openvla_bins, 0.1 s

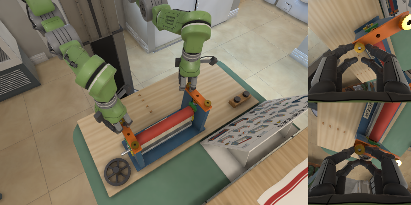R -127 77 638, 2 55 83, 81 47 -34, 17, tips 18 -16 145, 18 17 146, -18 4 145, -18 -5 145. L 123 -70 726, 3 55 84, -1 84 -55, 26, tips 19 21 147, 18 -21 147, -18 -12 144, -18 12 144. Base. Camera 800, -3 -55 -83

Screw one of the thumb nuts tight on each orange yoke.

128 128 128 128 133 136 5 128 128 128 128 128 128 128 128 128 128 128 128 128 128 128 128 128 128 67 128 128 128 128 128 128 128 127 128 128 129 128 128 128 128
